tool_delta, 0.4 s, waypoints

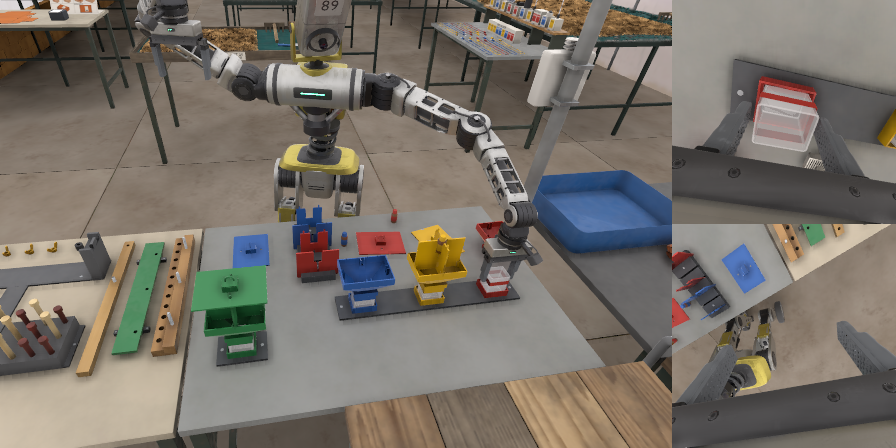R -379 334 1047, 0 100 0, -99 0 12, 110. L 469 783 790, 0 100 0, -99 -1 -16, 69. Base. Camera 1651, 2 61 79, 100 -3 0

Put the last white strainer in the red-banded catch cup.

L500500484 B500500500
